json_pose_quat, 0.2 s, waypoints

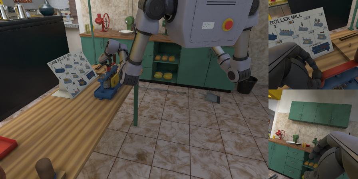R 501 -294 396, 70 26 -67, 71 -36 61, 29, tips 15 24 125, 22 69 125, 5 69 125, -13 69 121, -33 70 110. L 527 384 210, 34 -27 -90, -52 -85 6, 9, tips 15 -30 124, 22 -62 125, 5 -45 63, -12 -43 56, -28 -40 51. Base. Camera -669 470 645, 85 -21 -48, -24 -97 1
{"right": {"position": [0.501, -0.294, 0.396], "rotation": [0.120, 0.726, 0.555, 0.388], "gripper": 0.029, "thumb": [0.015, 0.024, 0.125], "index": [0.022, 0.069, 0.125], "middle": [0.005, 0.069, 0.125], "ring": [-0.013, 0.069, 0.121], "little": [-0.033, 0.070, 0.110]}, "left": {"position": [0.527, 0.384, 0.210], "rotation": [0.089, 0.941, -0.256, 0.204], "gripper": 0.009, "thumb": [0.015, -0.030, 0.124], "index": [0.022, -0.062, 0.125], "middle": [0.005, -0.045, 0.063], "ring": [-0.012, -0.043, 0.056], "little": [-0.028, -0.040, 0.051]}, "base": [0.000, 0.000, 0.000]}

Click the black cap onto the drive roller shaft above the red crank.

{"right": {"position": [0.501, -0.293, 0.396], "middle": [0.005, 0.068, 0.125], "ring": [-0.013, 0.068, 0.121]}, "left": {"position": [0.527, 0.385, 0.210], "gripper": 0.006, "thumb": [0.014, -0.030, 0.124], "index": [0.022, -0.061, 0.125], "little": [-0.028, -0.040, 0.052]}}
